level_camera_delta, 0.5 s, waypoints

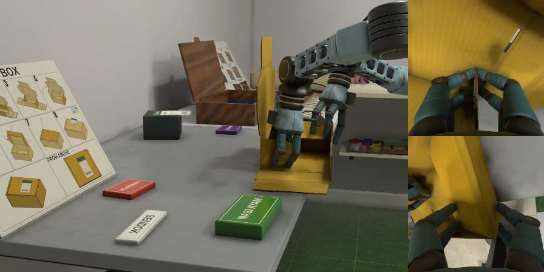R 318 283 1454, -29 92 -28, 49 39 78, 65, tips 19 -40 131, 19 41 131, -19 40 131, -19 -41 131. L 181 322 1303, -16 99 -1, 17 1 -99, 0, tips 18 7 126, 19 -7 127, -19 -5 126, -19 9 127. Base. Camera 1139, 0 19 98, 100 1 0

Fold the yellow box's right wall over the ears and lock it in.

R500512504518500485485t500507500i500489499m500488499r500512499 L501518499500500500500t501492498i500514493m500514493r500487493 B500500500
